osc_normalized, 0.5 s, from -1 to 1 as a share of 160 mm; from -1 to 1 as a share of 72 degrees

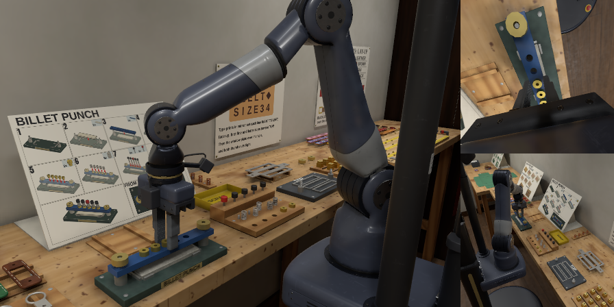R 299 361 62, 0 0 -100, -100 -2 0, 27. Base. Camera -239 779 413, 65 -72 -26, -74 -68 3

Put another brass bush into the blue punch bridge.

[-0.013, -0.198, 0.184, 0.000, 0.000, 0.000, 0.51, 0.000, 0.000, 0.000]
